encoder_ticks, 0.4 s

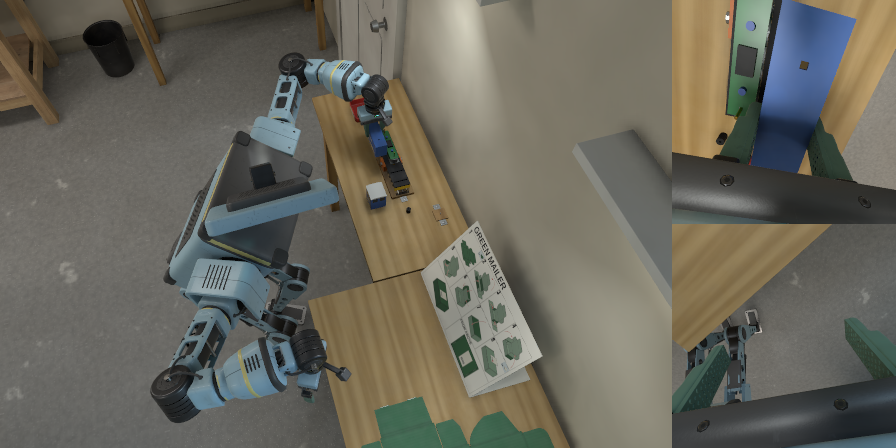R joints 42 113 12 119 121 -98 31, 349 -421 270, 0 0 -100, 0 -100 0, 110. L joints 100 99 -59 119 98 -98 -42, 350 500 143, 0 0 -100, -90 -45 -1, 42. Torso joints 351. Base. Camera 535 -773 1645, -14 50 -86, 98 20 -4
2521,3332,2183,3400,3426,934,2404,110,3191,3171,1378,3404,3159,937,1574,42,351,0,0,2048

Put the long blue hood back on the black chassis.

2523,3331,2183,3401,3426,934,2404,110,3219,3019,1459,3294,3131,805,1604,36,351,0,0,2048
